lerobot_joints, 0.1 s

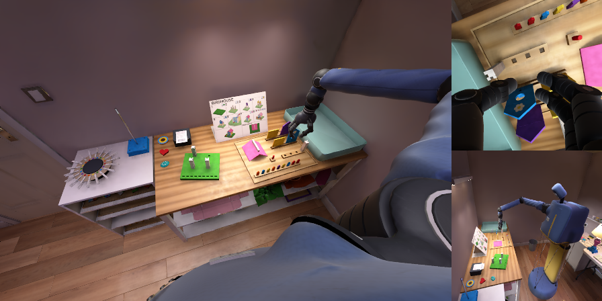R joints 89 75 -110 87 -69 1 39, 646 -733 174, 0 1 -100, 46 89 0, 30, tips 0 -27 176, 15 26 178, -15 25 178. Torso joints 860. Base. Head -22 50. Camera 127 -40 911, 59 -24 -77, -37 -93 0
{"j1.pos": 89.3, "j2.pos": 75.3, "j3.pos": -110.3, "j4.pos": 87.0, "j5.pos": -69.1, "j6.pos": 0.9, "j7.pos": 39.2, "grip.pos": 20, "thumb_x.pos": 0.0, "thumb_y.pos": -27.1, "thumb_z.pos": 176.2, "index_x.pos": 15.2, "index_y.pos": 25.8, "index_z.pos": 177.6, "middle_x.pos": -15.2, "middle_y.pos": 25.3, "middle_z.pos": 178.1, "t1.pos": 859.8, "forward.pos": 0.0, "left.pos": 0.0, "turn_left.pos": 0.0, "pan.pos": -21.9, "tilt.pos": 50.0}

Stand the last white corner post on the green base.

{"j1.pos": 87.9, "j2.pos": 77.1, "j3.pos": -110.3, "j4.pos": 83.0, "j5.pos": -67.6, "j6.pos": 1.6, "j7.pos": 33.1, "grip.pos": 20, "thumb_x.pos": 0.0, "thumb_y.pos": -27.6, "thumb_z.pos": 176.2, "index_x.pos": 15.2, "index_y.pos": 25.8, "index_z.pos": 177.6, "middle_x.pos": -15.2, "middle_y.pos": 25.6, "middle_z.pos": 178.2, "t1.pos": 862.0, "forward.pos": 0.0, "left.pos": 0.0, "turn_left.pos": 0.0, "pan.pos": -21.9, "tilt.pos": 49.9}
